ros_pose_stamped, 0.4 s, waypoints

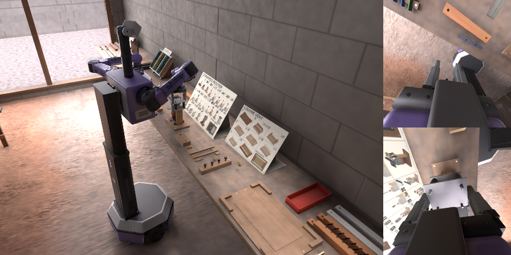R 431 46 233, 0 0 -100, -99 14 0, 89. L 328 500 254, 0 0 -100, 17 -98 0, 34. Base. Camera -543 -1534 1131, 48 70 -52, 82 -57 -1
right_pose: {position: {x: 0.4307, y: 0.0459, z: 0.2335}, orientation: {x: 0.655, y: -0.755, z: 0.001, w: 0.000}}
right_gripper: {position: 0.0890}
left_pose: {position: {x: 0.3283, y: 0.5001, z: 0.2536}, orientation: {x: -0.996, y: -0.088, z: -0.002, w: 0.002}}
left_gripper: {position: 0.0339}
base: {forward: 0.0000, left: 0.0000, turn_left: 0.000}

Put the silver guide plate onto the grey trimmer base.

right_pose: {position: {x: 0.4309, y: 0.0462, z: 0.2324}, orientation: {x: 0.655, y: -0.755, z: 0.001, w: 0.000}}
right_gripper: {position: 0.0940}
left_pose: {position: {x: 0.3284, y: 0.4999, z: 0.2535}, orientation: {x: -0.996, y: -0.088, z: -0.002, w: 0.002}}
